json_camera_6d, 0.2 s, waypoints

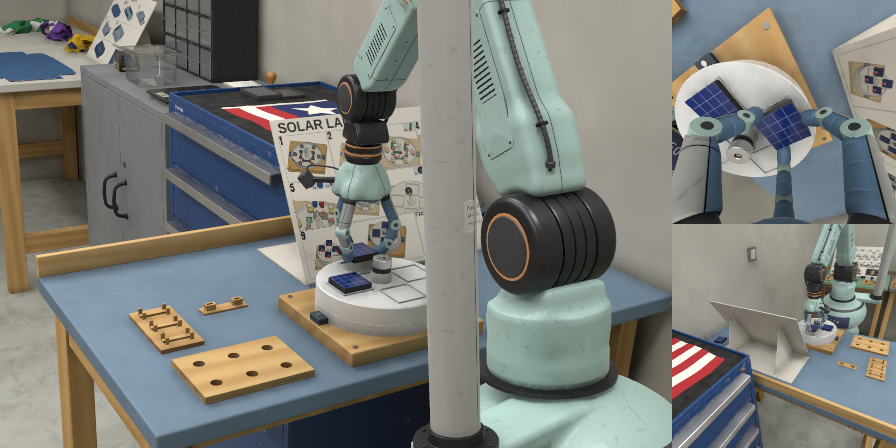R 37 38 1516, -4 94 33, 47 -27 84, 51, tips 0 -35 146, 26 15 145, -30 17 146. Base. Camera 655, 4 -94 -34
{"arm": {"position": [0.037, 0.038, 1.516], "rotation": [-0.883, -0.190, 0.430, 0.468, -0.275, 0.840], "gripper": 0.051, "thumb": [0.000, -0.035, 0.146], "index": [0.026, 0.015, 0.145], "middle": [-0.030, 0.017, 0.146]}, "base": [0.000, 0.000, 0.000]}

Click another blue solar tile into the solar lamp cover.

{"arm": {"position": [0.041, 0.043, 1.516], "rotation": [-0.883, -0.185, 0.432, 0.469, -0.275, 0.840], "gripper": 0.037, "thumb": [0.000, -0.023, 0.143], "index": [0.018, 0.009, 0.142], "middle": [-0.020, 0.006, 0.142]}, "base": [0.000, 0.000, 0.000]}
